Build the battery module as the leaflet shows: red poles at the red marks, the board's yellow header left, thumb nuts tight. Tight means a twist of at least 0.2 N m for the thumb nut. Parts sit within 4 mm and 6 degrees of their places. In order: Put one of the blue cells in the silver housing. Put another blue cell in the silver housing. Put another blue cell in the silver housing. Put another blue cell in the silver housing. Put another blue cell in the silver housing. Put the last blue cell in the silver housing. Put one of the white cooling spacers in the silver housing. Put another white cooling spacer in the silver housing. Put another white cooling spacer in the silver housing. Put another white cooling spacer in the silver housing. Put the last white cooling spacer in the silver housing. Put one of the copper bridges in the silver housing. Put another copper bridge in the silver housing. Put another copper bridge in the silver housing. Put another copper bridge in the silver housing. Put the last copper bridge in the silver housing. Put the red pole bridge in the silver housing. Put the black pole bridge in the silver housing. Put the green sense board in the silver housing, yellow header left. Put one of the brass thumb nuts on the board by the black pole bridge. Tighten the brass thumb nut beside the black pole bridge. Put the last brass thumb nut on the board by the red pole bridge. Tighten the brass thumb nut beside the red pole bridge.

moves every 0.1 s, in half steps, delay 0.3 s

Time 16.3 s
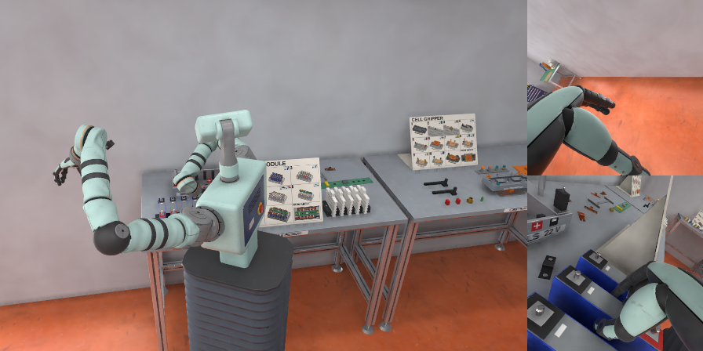C532 R448803674494597525597500523020t512517604i513563605m505537563e460731712 L367694539499600500596501471081t513510603i518411604m503410605e415692476

hold
Rt500504500i500496500
Rt500499500
Rt500498500i500499500
Rt501506499i501494499m500500499
Rt502515496i502487496m500500497
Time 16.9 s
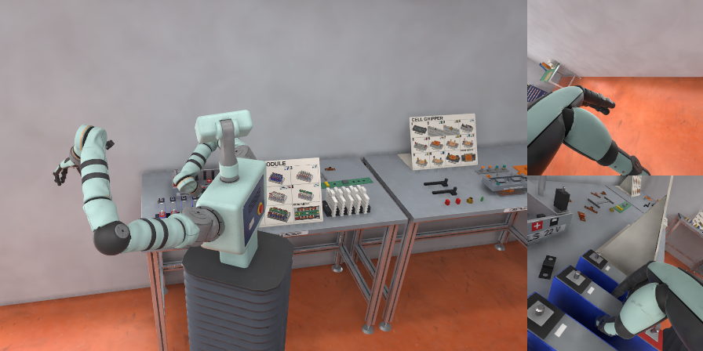C532 R448803674494597525597500523015t512520604i513559605m505537563e460731712 L367694539499600500596501471081t513510603i518411604m503410605e415692476

Rt502521494i502481494
Rt502519494m500500497
Ri502482494m500500497
R502488501
R503474499m500500497
R503456499t502519494
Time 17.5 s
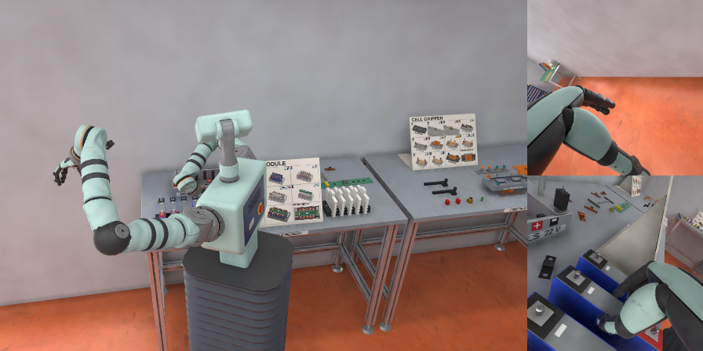C532 R448803674494597525597500523011t513523604i512557605m505537559e460731712 L367694539499600500596500471081t513510603i518411604m503410605e415692476

R503440499
R500418500m500500498
R498404506502502501500
R491400518
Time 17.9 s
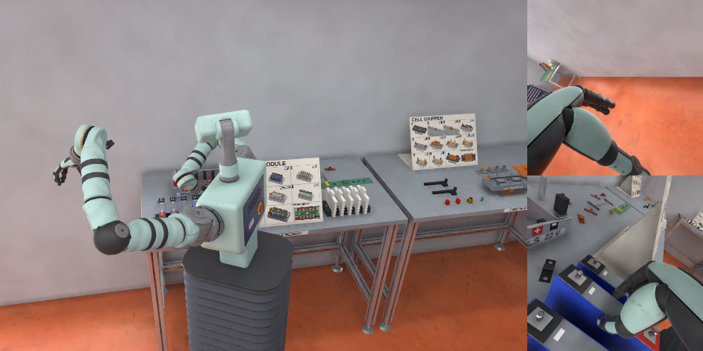C532 R448797674494597525597500523012t512523604i512557605m505537556e461726713 L367694540500600500596500471081t513510603i518411604m503410605e415692476

R482400532m500501498
R475404546
R468412557501502498500
R463422565
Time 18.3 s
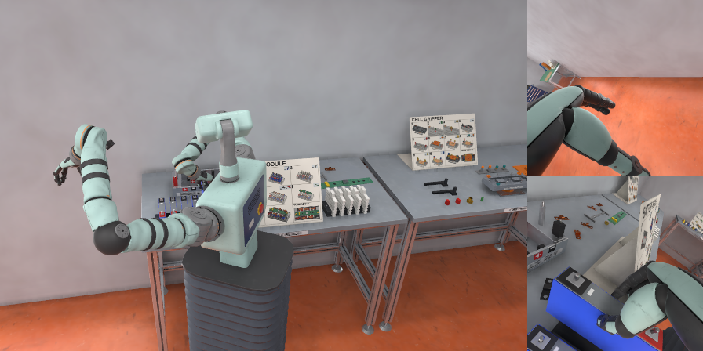C532 R446777677493597525597501523012t511523604i512557605m505537554e468711713 L367694539499600500596500471081t513510603i518411604m503410605e415692476

R457432571
R452446578e508454484
R452466585504502501500e495464483
R450492588504502501500
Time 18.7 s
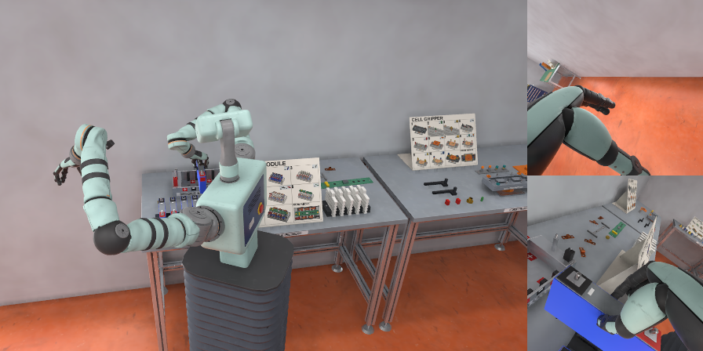C532 R439760691495597524598500522012t511523604i512557605m505538553e476698712 L367694540499600500596501471081t513510603i518411604m503410605e415692476

R449520586
R454544579504500501500
R458560572
R463566565
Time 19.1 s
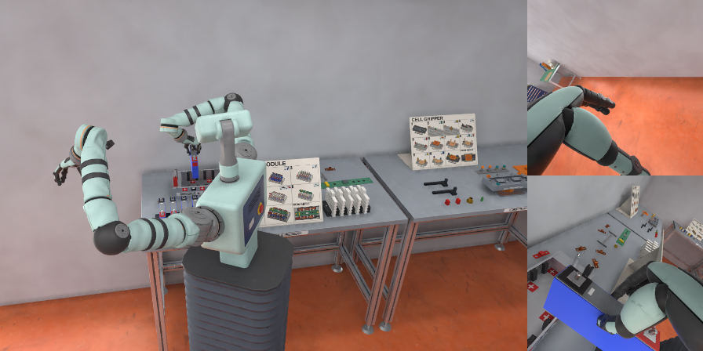C532 R428756710495597524598500520012t512523604i512557605m505538553e473695710 L367694540499600500596501471081t513510603i518411604m503410605e415692476

R466566562
R469560555504500501500
R473552545
R480542537
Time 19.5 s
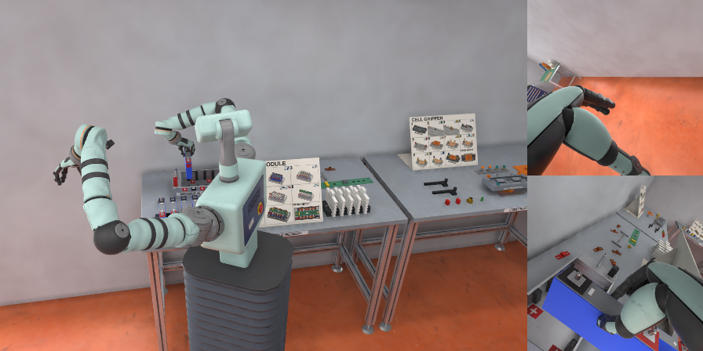C532 R418771727496597524598500519012t511523604i512557605m505538553e464704711 L367694540499600500596500471081t513510603i518411604m503410605e415692476

R485530529
R491516518
R496502505
hold
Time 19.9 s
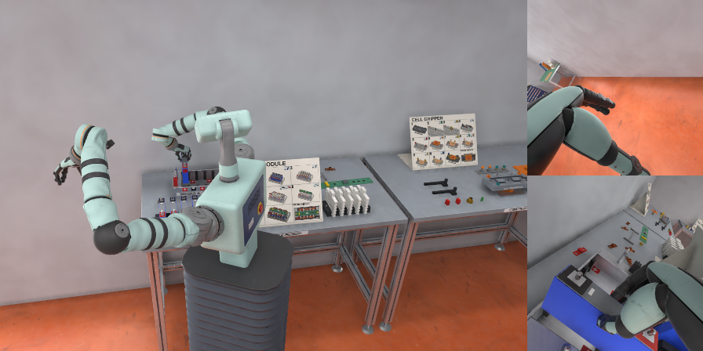C532 R413783737496597525598499519012t511523604i512557605m505538553e457713710 L367694540499600500596500471081t513510603i518411604m503410605e415692476

hold
hold
hold
hold
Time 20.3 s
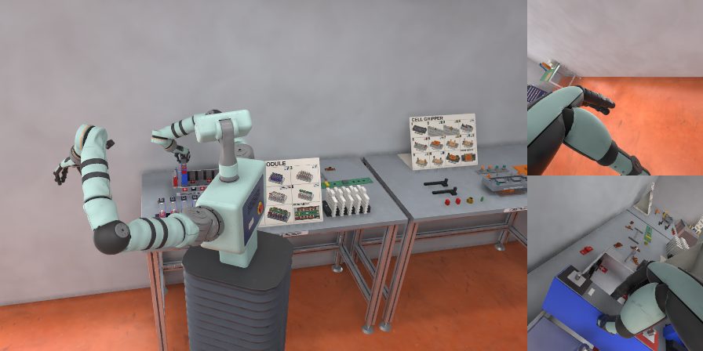C532 R412785739495597525598500519012t511523604i512557605m505538553e456714709 L367694540499600500596500471081t513510603i518411604m503410605e415692476

R502490494
hold
hold
hold
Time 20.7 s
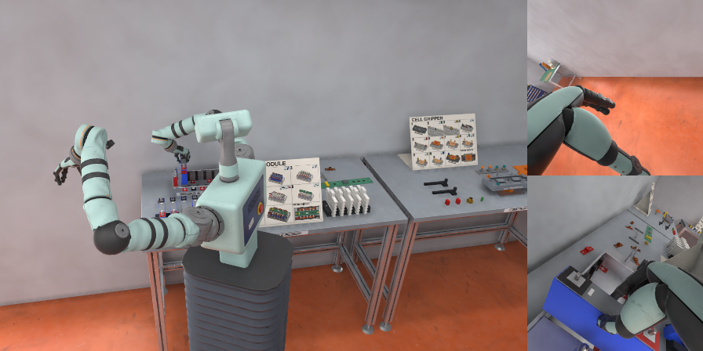C532 R412785739495597525598500519012t511523604i512557605m505538553e456714709 L367694540499600500596500471081t513510603i518411604m503410605e415692476

R502494494498502499500
R501498492496504500500
R500502494
R501504496
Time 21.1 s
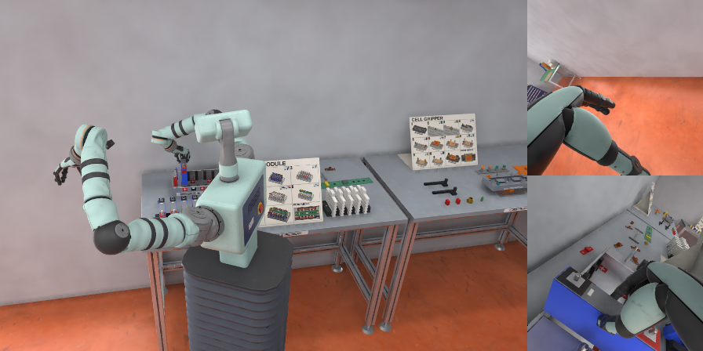C532 R412785739495597525598500519012t511523604i512557605m505538553e456714709 L367694540499600500596500471081t513510603i518411604m503410605e415692476

R505500493500500500500
R505498491
R504496489
R505494487t504519494
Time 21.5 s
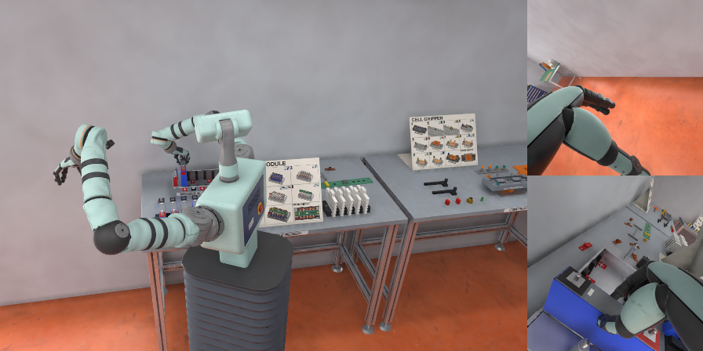C532 R411788738496597523598500518012t511523604i512557605m505538553e455715709 L367694540500600500596500471081t513510603i518411604m503410605e415692476

R503500491
R502506494
R502508501
R500504506
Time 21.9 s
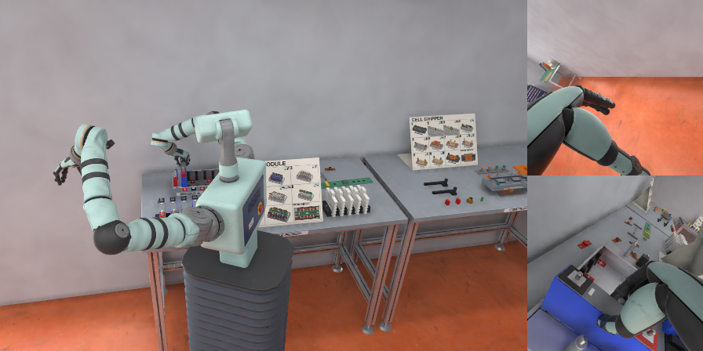C532 R412789736496597523598500518012t512523604i512557605m505538553e456716709 L367694540499600500596500471081t513510603i518411604m503410605e415692476

R500498504
R503492499500500500500
hold
hold
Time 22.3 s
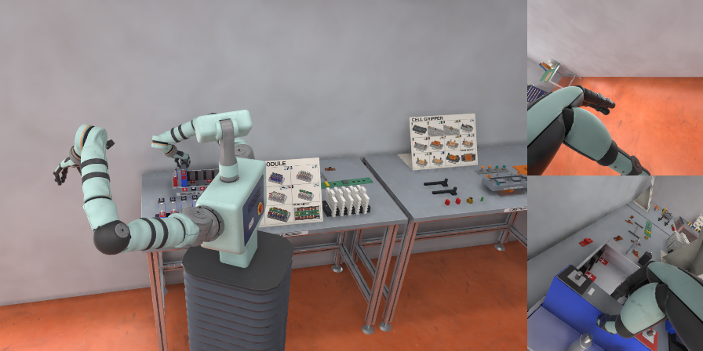C532 R411792738496597523598500518012t512523604i512557605m505538553e455718709 L367694540500600500596500471081t513510603i518411604m503410605e415692476

hold
hold
R500498500
R501504503
R502512501
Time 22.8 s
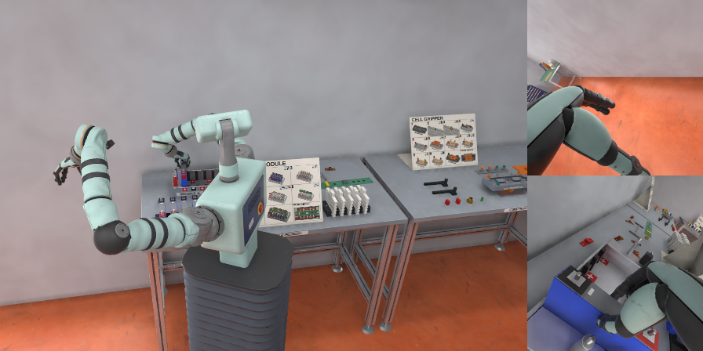C532 R412792738496597523598500518012t512523604i512557605m505538553e455718709 L367694540499600500596500471081t513510603i518411604m503410605e415692476

R503516499
R501512496
R501506496
R503506497
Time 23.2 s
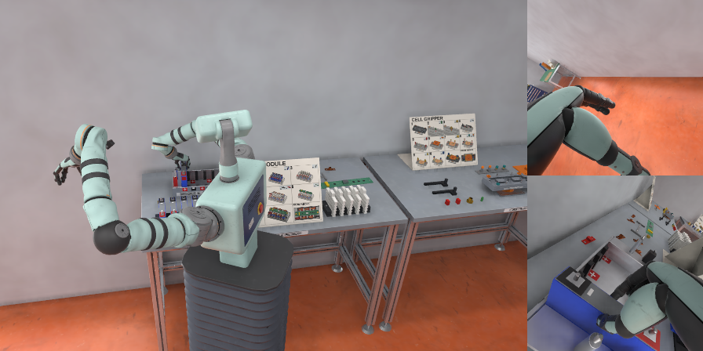C532 R411797739496597523598500517012t512523604i512557605m505538553e453721709 L367694540499600500596500471081t513510603i518411604m503410605e415692476

R501508496
R499508497500498500500
R499504497
R499502497
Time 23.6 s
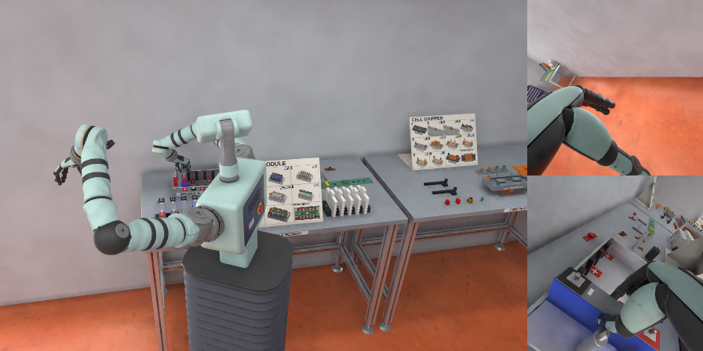C532 R412800738496597523598500518011t512524604i512557605m505538553e453723709 L368694540499600500596501471081t513510603i518411604m503410605e415692476

hold
hold
R496504499501502496500
R494506498502502494500
R494506498
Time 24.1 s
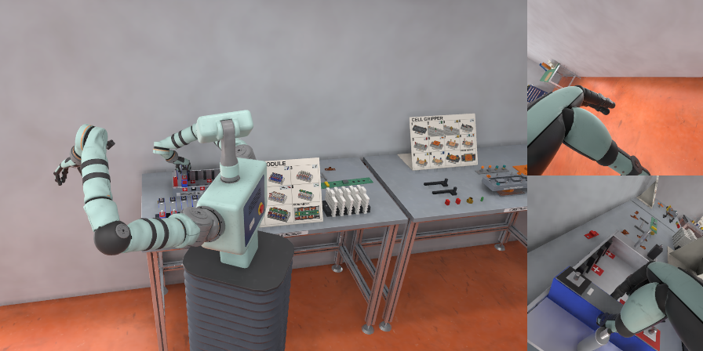C532 R412801738494597523598501519011t512524604i512557605m505538553e453724709 L368694540499600500596501471081t513510603i518411604m503410605e415692476

hold
R494506500
hold
R494510500500500494500t502513495i503486496
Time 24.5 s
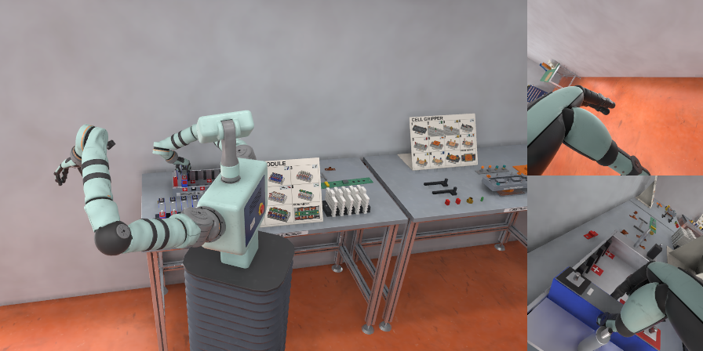C532 R412801738495597524598501518011t512524604i512558605m505538553e452725708 L368694539499600500596501471081t513510603i518411604m503410605e414692476

Rt501504499i501495499
R494508500t500499500i500501500
R494506500t500498500
R494502500t500497500i500501500
R494484500t500496500i500501500
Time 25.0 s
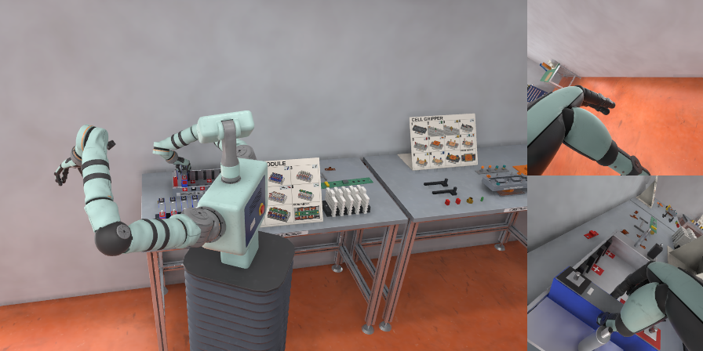C532 R412801738495597524598501518012t512525605i513559605m505538553e452725708 L368694539499600500596501471081t513510603i518411604m503410605e414692476

R496464494t501495500i500502500
R509448465498500495500t502494500
R525450432495500496500t502494500i499500500
R537464411492500497500t501495500i500498500m500499503
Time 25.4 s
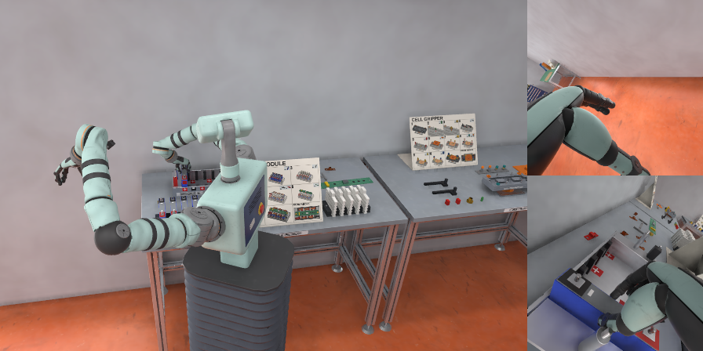C532 R411798738496597523598500518013t511524604i512561605m505538553e452722708 L367694540499600500596500471081t513510603i518411604m503410605e414692476

R545480401489498496500t500498500m500500505
R544490399487498495500m500500505
R541494400486500497500m500500505
R539496399486500497500t500501500m500500502
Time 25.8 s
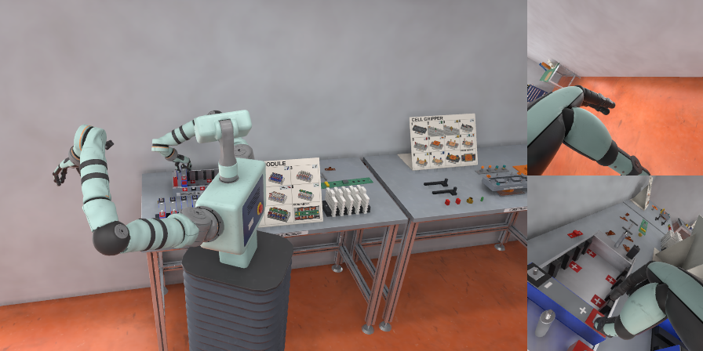C532 R417790720497598519598499520019t513518605i512560605m505537555e459714711 L367694539499600500596501471081t513510603i518411604m503410605e415692476

R542496398485498494500m500500502
R542496398485498494500m500500502
R541496400486500497500
R540500410488500498500
